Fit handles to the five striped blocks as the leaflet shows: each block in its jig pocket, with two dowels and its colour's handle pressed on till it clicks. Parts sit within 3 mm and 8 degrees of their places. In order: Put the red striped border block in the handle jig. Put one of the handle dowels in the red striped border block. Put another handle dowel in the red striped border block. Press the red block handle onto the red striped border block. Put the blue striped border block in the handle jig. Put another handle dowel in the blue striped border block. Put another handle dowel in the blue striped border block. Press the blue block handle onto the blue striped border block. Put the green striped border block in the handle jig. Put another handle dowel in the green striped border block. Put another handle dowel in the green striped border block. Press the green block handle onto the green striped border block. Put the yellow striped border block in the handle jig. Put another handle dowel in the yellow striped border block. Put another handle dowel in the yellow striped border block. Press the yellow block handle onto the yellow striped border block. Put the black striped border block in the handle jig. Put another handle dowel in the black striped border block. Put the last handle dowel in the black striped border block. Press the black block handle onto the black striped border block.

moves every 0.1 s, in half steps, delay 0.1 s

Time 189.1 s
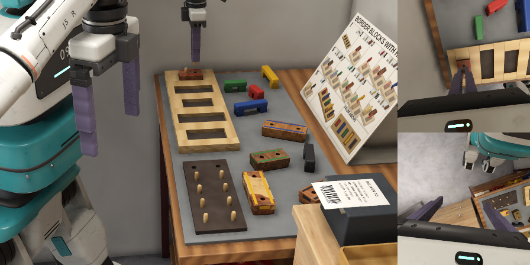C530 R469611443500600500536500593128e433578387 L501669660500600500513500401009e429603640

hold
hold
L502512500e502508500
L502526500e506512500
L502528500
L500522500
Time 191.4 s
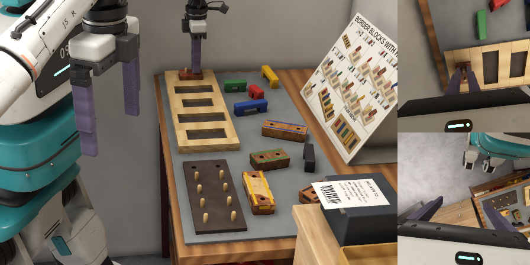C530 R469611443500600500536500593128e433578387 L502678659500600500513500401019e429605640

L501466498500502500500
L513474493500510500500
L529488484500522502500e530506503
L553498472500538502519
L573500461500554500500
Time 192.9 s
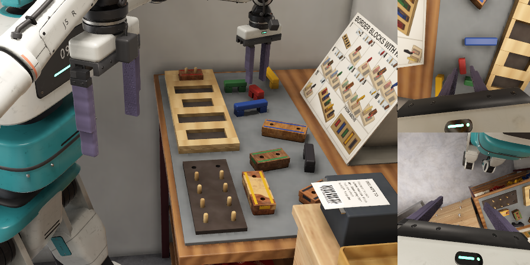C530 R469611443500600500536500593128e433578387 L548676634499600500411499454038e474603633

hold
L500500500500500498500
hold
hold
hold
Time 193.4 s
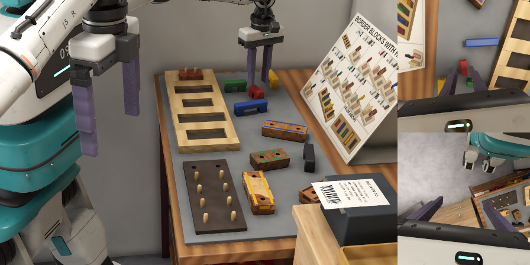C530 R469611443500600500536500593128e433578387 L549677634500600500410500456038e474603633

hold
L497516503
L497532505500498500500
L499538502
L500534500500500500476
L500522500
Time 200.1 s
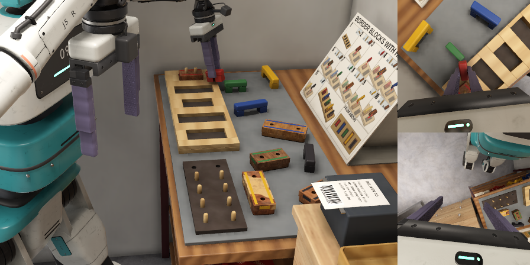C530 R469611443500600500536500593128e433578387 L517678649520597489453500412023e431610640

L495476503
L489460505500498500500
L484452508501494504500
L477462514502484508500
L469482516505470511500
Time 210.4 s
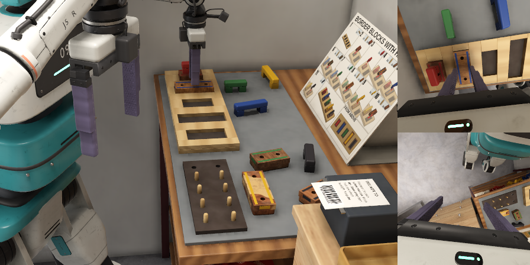C530 R469611443500600500536500593128e433578387 L501677636500600500513500401039e426605640

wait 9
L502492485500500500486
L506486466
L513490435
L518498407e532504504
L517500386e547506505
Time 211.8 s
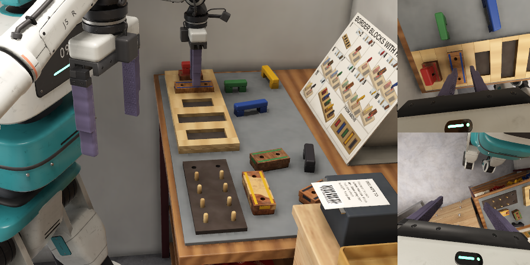C530 R469611443500600500536500593128e433578387 L502675628500600500513500401032e428604640

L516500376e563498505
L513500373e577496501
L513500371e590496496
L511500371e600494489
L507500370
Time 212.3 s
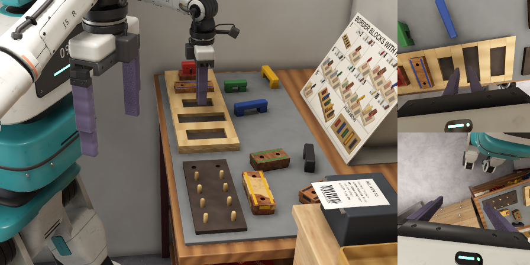C530 R469611443500600500536500593128e433578387 L506675598500600501513501401025e447604640

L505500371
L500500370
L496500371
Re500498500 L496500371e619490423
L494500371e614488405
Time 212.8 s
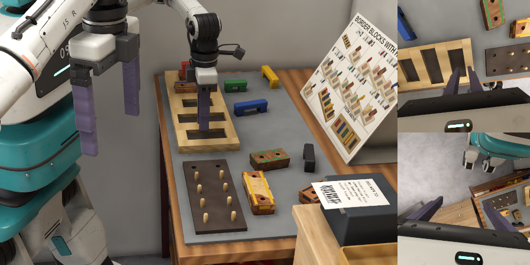C530 R469611443500600500536500593128e433578387 L507675563500600501513501401025e481602629

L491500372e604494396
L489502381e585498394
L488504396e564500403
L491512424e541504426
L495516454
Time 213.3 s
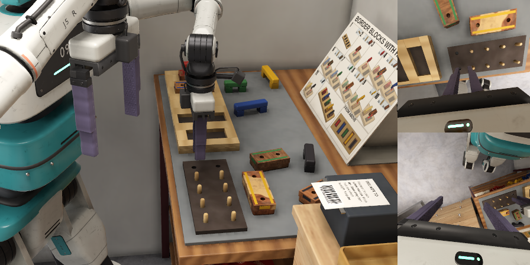C530 R469611443500600500536500593128e433578387 L505675529500600501513501401025e507601600

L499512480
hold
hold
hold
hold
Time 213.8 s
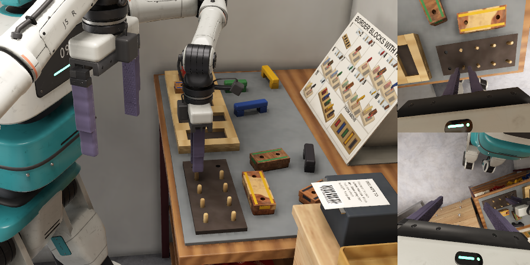C530 R469611443500600500536500593128e433578387 L503678520500600500513500401025e510602594

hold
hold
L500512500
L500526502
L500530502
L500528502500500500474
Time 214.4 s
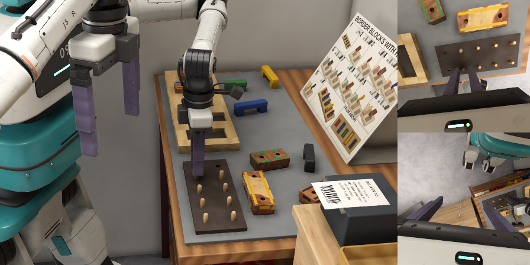C530 R469611443500600500536500593128e433578387 L503682520500600500513500401025e510603594

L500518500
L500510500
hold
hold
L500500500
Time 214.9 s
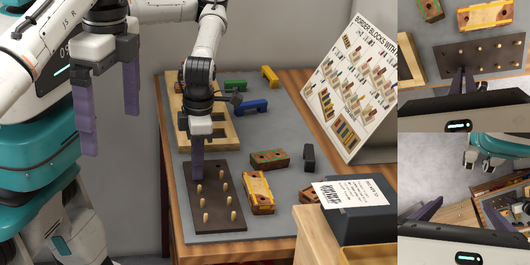C530 R469611443500600500536500593128e433578387 L504685520500600500513500401008e510605594

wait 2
L500486500
L500466502
L503440514
L506426532
L512432563
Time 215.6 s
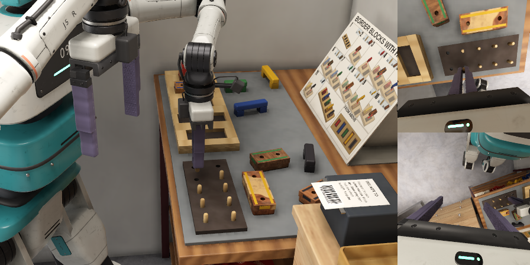C530 R469611443500600500536500593128e433578387 L504678521500600500513500401008e509602596

L516448595
L515472616
L513492627
L510500630
L504502631
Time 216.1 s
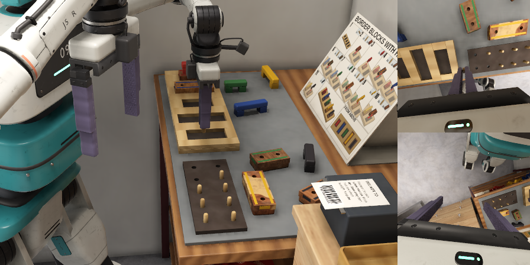C530 R469611443500600500536500593128e433578387 L508666547500600499513499401008e491600621

L500502630
L493500630
L487500629e375518538
L483500628e379524526
L478500625502500500500
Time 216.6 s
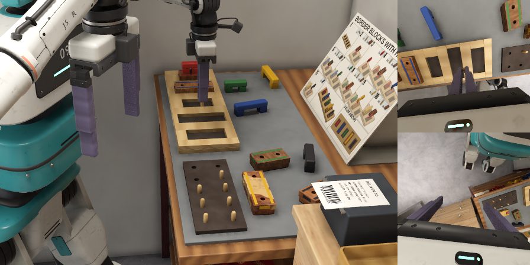C530 R469611443500600500536500593128e433579387 L506666587500600499513499401008e456603639

L472502627
L466502626e400512496
L461500623e411512489
L460502613e427510487
L461506600
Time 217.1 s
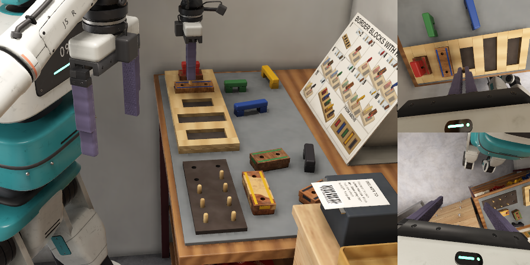C530 R469611443500600500536500593128e433578387 L497666621500600499513499401008e426608640

L471514571
L482516544
L493512520
hold
hold
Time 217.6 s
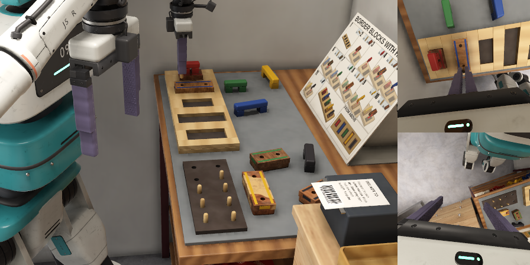C530 R469611443500600500536500593128e433578387 L491669635500600499513499401008e416608637

hold
hold
L500500500
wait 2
L500514500
L502526500
L502528500e502508500
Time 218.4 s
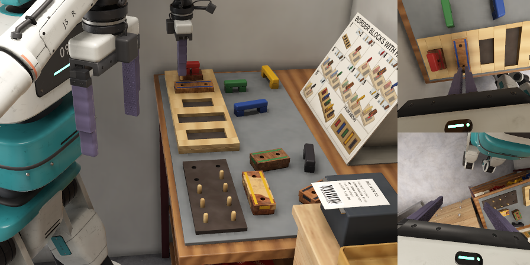C530 R469611443500600500536500593128e433578387 L491671635500600500513500401008e416608637

L500524500e502506500
L500520500e502504500
L500516500e502502500
L500516500e502502500
L500514500e502502500
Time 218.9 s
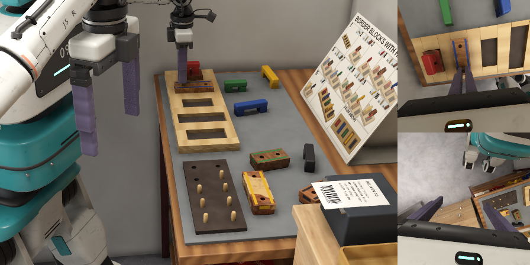C530 R469611443500600500536500593128e433578387 L491677635500600500513500401008e416609637

Le502500500
L500502500
hold
hold
L500500500500500500514
L500500500500500500510
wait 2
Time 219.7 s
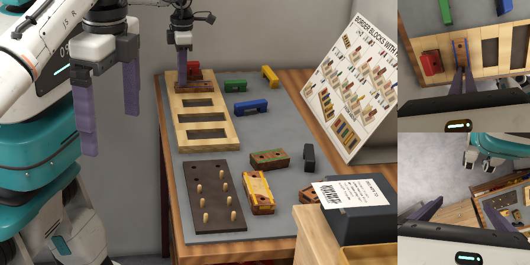C530 R469611443500600500536500593128e433578387 L491679635500600500513500401008e416609637

hold
hold
L500494500
L500480500
L500474498
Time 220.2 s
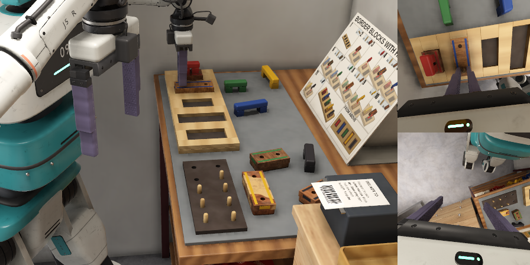C530 R469611443500600500536500593128e433578387 L491678635500600500513500401018e416609637

L499476496
L503484481e509504502
L510494458e517506504
L518500432500500502507e531502509
L524500407e544500512
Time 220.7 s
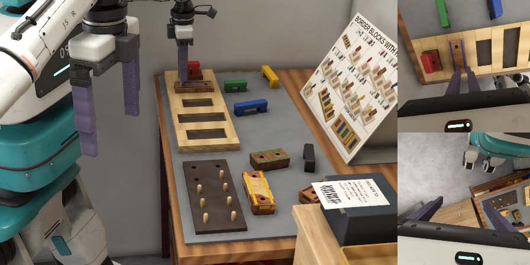C530 R469611443500600500536500593128e433578387 L492673630500600500513500401018e418609638

L528500390500500500500
L528500384
L527500380
L527500380e608490502
L530500381e618490493
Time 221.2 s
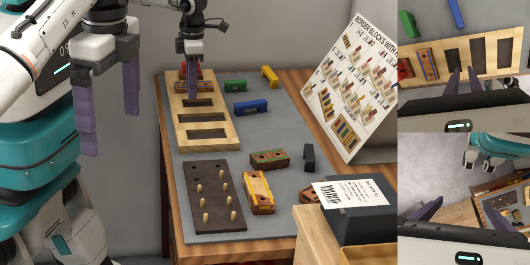C530 R469611443500600500536500593128e433578387 L499673604500600501513501401025e437607641

L530500381e625486481
L529500379
L527500380
L527500380
L530500381
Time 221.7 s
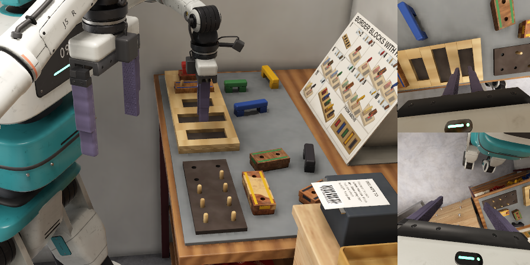C530 R469611443500600500536500593128e433578387 L507673568500600501513501401025e473602633

L530500381e609482415
L529500379e598480405
L529504385e581484405
L526514399498500499500
L519522421
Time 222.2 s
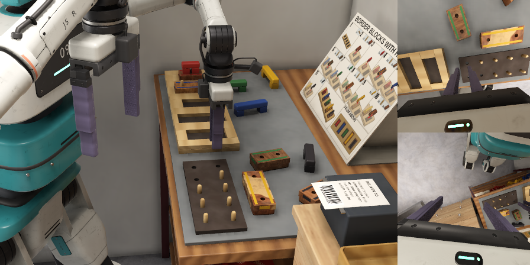C530 R469611443500600500536500593128e433578387 L515673538500600501513501401025e502597608

L514522447
L509516471
hold
hold
hold
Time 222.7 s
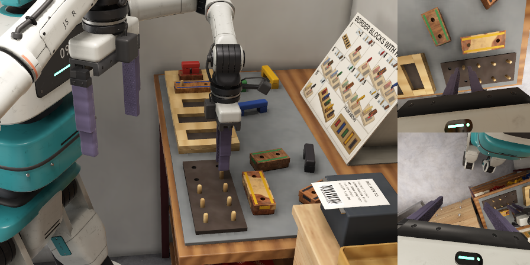C530 R469611443500600500536500593128e433578387 L518678522500600501513501401025e510598595

hold
L500500500
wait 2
L500514500
L500526500
L500530500
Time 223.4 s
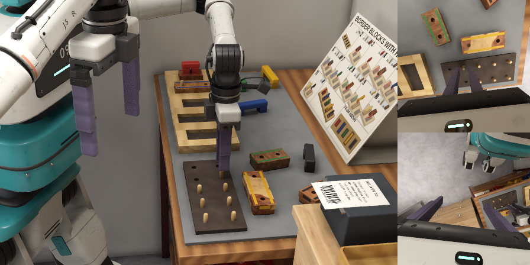C530 R469611443500600500536500593128e433578387 L518679522500600500513500401025e510599596

L500526500500500500474
L500518500
L500510498
hold
hold
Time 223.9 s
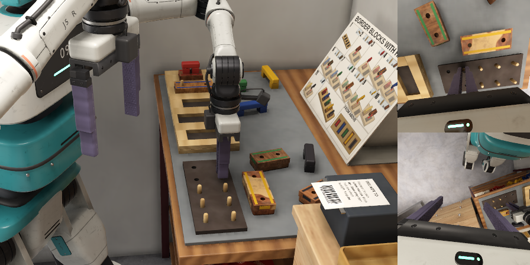C530 R469611443500600500536500593128e433578387 L518685522500600500513500401010e510602595

hold
L500486500
L499468502
L500442515
L498424532
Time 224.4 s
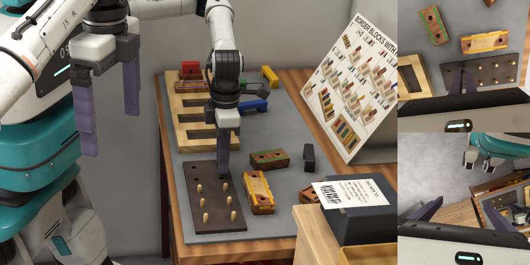C530 R469611443500600500536500593128e433578387 L518682522500600500513500401008e510600595

L495430563
L492450593e446482582
L491472614
L490490624
L489500629
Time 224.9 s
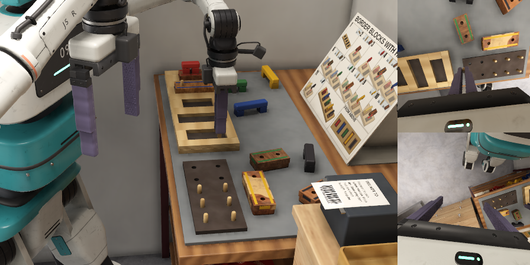C530 R469611443500600500536500593128e433578387 L517666542501600499513499401008e497596615

L491502628
L491502630
L490502630
L491500630
L491500630e402524527
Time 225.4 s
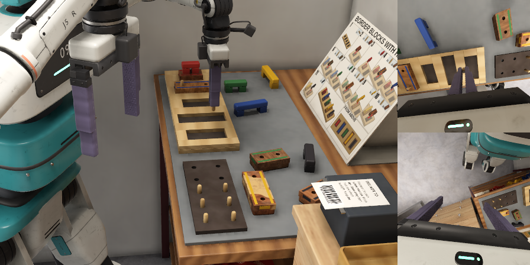C530 R469611443500600500536500593128e433578387 L514666580500600499513499401008e467602636

L491502630e408526519
L491502628e422524509
L489500629e435518504
L491500628e443512502
L491504620e459506500
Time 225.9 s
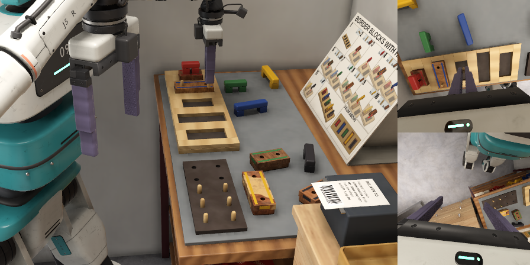C530 R469611443500600500536500593128e433578387 L511666616500600499513499401008e442609641

L493506605e471502499
L496512575e485500500
L499516546e492500500
L501512522
hold
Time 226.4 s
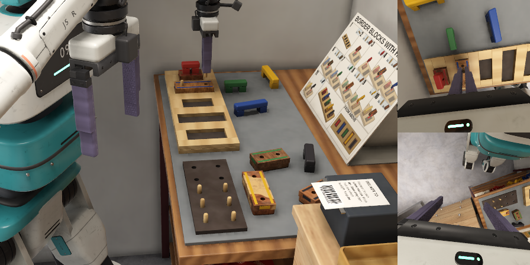C530 R469611443500600500536500593128e433578387 L510669637500600499513499401008e435610640

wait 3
L500500500
hold
hold
L500514500
L500526500
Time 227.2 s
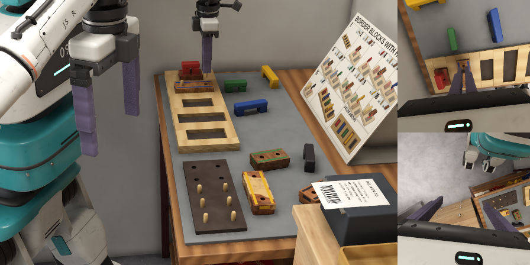C530 R469611443500600500536500593128e433578387 L510669637500600500513500401008e435610640

L500528500
L500522500
L500520500
L500518500
L500516500
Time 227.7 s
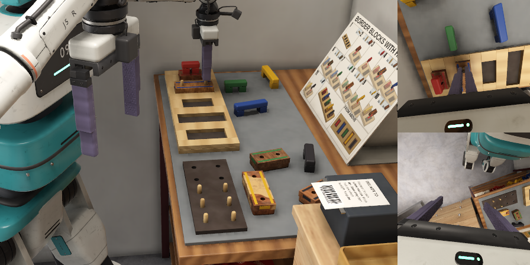C530 R469611443500600500536500593128e433578387 L510676637500600500513500401008e435610640

L500512500
L500506500
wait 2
L500500500500500500515
L500500500500500500510
hold
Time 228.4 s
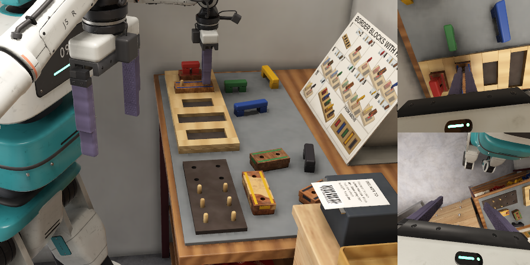C530 R469611443500600500536500593128e433578387 L510678637500600500513500401008e435609640

hold
hold
hold
hold
L500488500
L500476500e502506500
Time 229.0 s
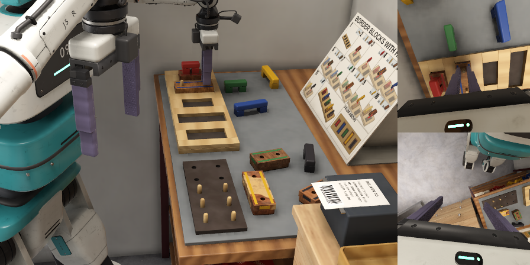C530 R469611443500600500536500593128e433578387 L510678637500600500513500401018e435609640

L501470498
L507470494500498500500
L521480484500496500500
L534494471500494500519
L556500453500490500500
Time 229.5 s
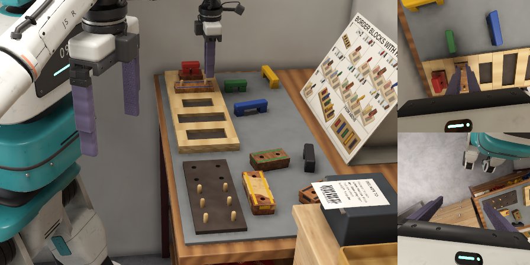C530 R469611443500600500536500593128e433578387 L512672636500600500514500401018e437609641

L573500438500486500500
L581500430500484500500
L583504430500482500500
L577512435500484500500
L564520445500488498500
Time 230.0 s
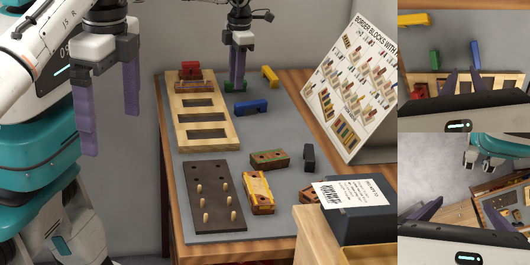C530 R469611443500600500536500593128e433578387 L531672619499600500528500404037e459604638

L544522462500492498500
L528518479500494498500
L512510491
hold
L500500500
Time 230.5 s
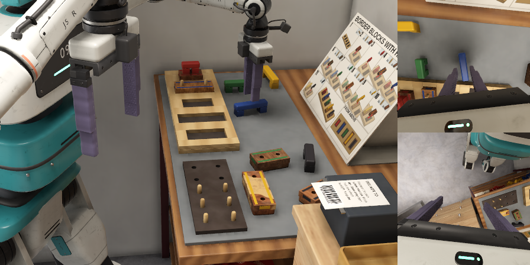C530 R469611443500600500536500593128e433578387 L542677610500600500535500406037e471602634

hold
hold
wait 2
L500516500
L500532498
L500538498
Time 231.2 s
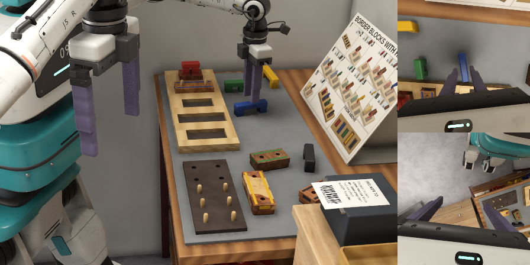C530 R469611443500600500536500593128e433578387 L542679610500600500535500406037e471602634

L500534500500500500476
L500522500
L500512500
hold
hold
